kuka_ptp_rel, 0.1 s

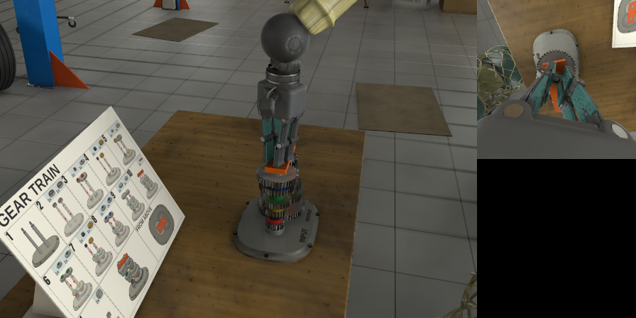R joints 156 -10 23 103 0 -51 152, 671 56 205, 1 1 -100, 80 -60 0, 15. Torso joints 511. Base. Camera 656 968 688, 9 -87 -48, -99 -11 1

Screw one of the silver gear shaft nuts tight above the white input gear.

GRIP(29.1)
